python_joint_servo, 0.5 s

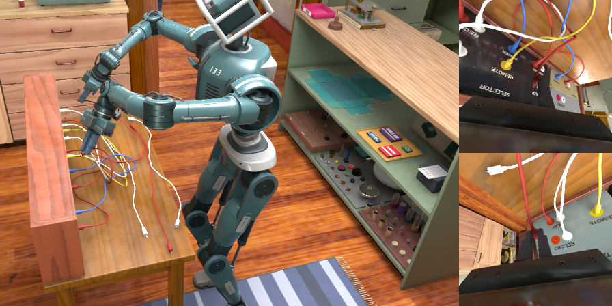R joints 89 67 -100 114 51 -70 77, 516 -346 1005, 54 -21 -82, 36 93 0, 11. L joints 99 10 -107 89 -114 87 -69, 546 43 1034, 50 28 -82, -49 87 0, 11. Torso joints 457. Base. Camera 618 1392 1979, -32 -75 -58, -94 35 7
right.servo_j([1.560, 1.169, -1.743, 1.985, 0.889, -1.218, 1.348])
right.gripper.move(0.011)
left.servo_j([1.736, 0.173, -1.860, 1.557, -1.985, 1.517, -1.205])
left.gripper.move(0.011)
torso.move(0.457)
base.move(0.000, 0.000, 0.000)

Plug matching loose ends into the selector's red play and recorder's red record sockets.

right.servo_j([1.576, 1.153, -1.713, 1.833, 1.071, -1.010, 0.891])
right.gripper.move(0.000)
left.servo_j([1.687, -0.090, -1.824, 1.273, -2.009, 1.280, -1.604])
left.gripper.move(0.000)
